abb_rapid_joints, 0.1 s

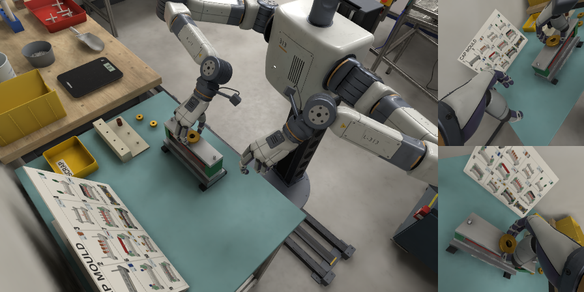R joints 103 22 -99 113 61 -77 86, 514 12 995, 2 -1 -100, 98 18 2, 43, tips 15 16 124, 24 74 125, 6 74 126, -10 42 56, -22 42 51. L joints 121 76 -102 136 81 -71 49, 430 241 1061, 0 0 -100, -97 26 0, 68, tips 15 -5 125, 24 -88 125, 7 -88 125, -10 -40 66, -21 -39 60. Torso joints 661. Base. Camera 784 535 1709, -36 -49 -79, -84 54 5
T_ROB_R: MoveAbsJ [103.2,22.2,-99.3,113.0,61.2,-77.1,86.1], vmax, fine, tool0;
T_ROB_R: g_MoveTo 42.9;
T_ROB_R: Set_thumb [15.3,15.7,124.4];
T_ROB_R: Set_index [23.6,73.7,125.5];
T_ROB_R: Set_middle [6.4,73.5,125.8];
T_ROB_R: Set_ring [-10.5,42.5,56.0];
T_ROB_R: Set_little [-21.9,41.6,50.9];
T_ROB_L: MoveAbsJ [120.5,75.9,-101.8,136.2,80.9,-71.1,48.6], vmax, fine, tool0;
T_ROB_L: g_MoveTo 68.4;
T_ROB_L: Set_thumb [15.0,-4.8,124.6];
T_ROB_L: Set_index [24.2,-88.2,125.4];
T_ROB_L: Set_middle [6.7,-88.2,125.3];
T_ROB_L: Set_ring [-9.6,-40.3,66.1];
T_ROB_L: Set_little [-21.0,-38.8,59.7];
Set_torso [661.5];
Set_base [0.0,0.0,0.0];

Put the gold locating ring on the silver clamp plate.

T_ROB_R: MoveAbsJ [103.3,22.2,-99.2,113.0,61.3,-77.2,86.1], vmax, fine, tool0;
T_ROB_R: g_MoveTo 28.4;
T_ROB_R: Set_thumb [16.3,31.4,122.4];
T_ROB_R: Set_index [22.9,67.5,123.7];
T_ROB_R: Set_middle [6.4,63.6,122.8];
T_ROB_R: Set_ring [-10.7,42.7,55.6];
T_ROB_R: Set_little [-21.4,41.6,50.9];
T_ROB_L: g_MoveTo 68.5;
T_ROB_L: Set_thumb [15.0,-4.9,124.6];
T_ROB_L: Set_index [24.1,-88.2,125.4];
T_ROB_L: Set_middle [6.6,-88.3,125.3];
T_ROB_L: Set_ring [-9.6,-40.4,66.2];
T_ROB_L: Set_little [-20.7,-38.7,59.7];
Set_base [0.0,-0.1,0.0];
